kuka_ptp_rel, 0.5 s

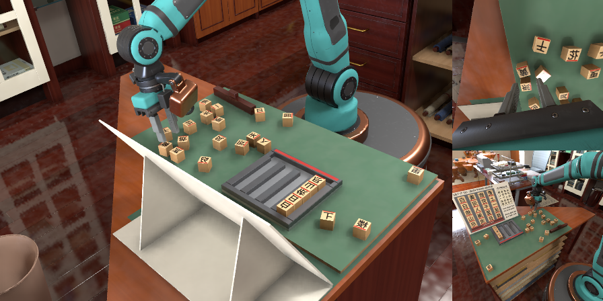R joints -10 11 106 10 65 -106, 706 148 785, -6 16 -99, -93 -37 0, 36. Camera 1037 1112 1430, -37 -73 -58, -86 51 -9

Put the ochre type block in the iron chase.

PTP_REL {A1 0.56, A2 0.36, A3 -0.23, A4 0.21, A5 0.13, A6 -2.21}
